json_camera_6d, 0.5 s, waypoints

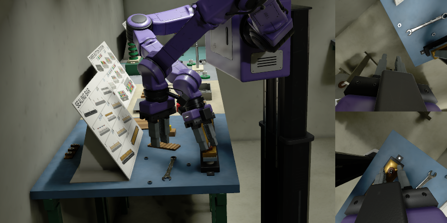R 131 106 1488, 33 94 0, -73 26 -63, 34. L -21 82 1308, 6 95 32, 71 -26 66, 26. Base. Camera 655, -6 -95 -31
{"right": {"position": [0.131, 0.106, 1.488], "rotation": [0.597, -0.203, -0.776, -0.732, 0.257, -0.630], "gripper": 0.034}, "left": {"position": [-0.021, 0.082, 1.308], "rotation": [-0.704, -0.182, 0.687, 0.707, -0.265, 0.655], "gripper": 0.026}, "base": [0.000, 0.000, 0.000]}

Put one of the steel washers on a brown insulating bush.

{"right": {"position": [0.127, 0.062, 1.475], "rotation": [0.597, -0.196, -0.778, -0.733, 0.262, -0.628], "gripper": 0.021}, "left": {"position": [-0.022, 0.081, 1.308], "rotation": [-0.704, -0.182, 0.687, 0.707, -0.265, 0.655], "gripper": 0.026}, "base": [0.000, 0.000, 0.000]}
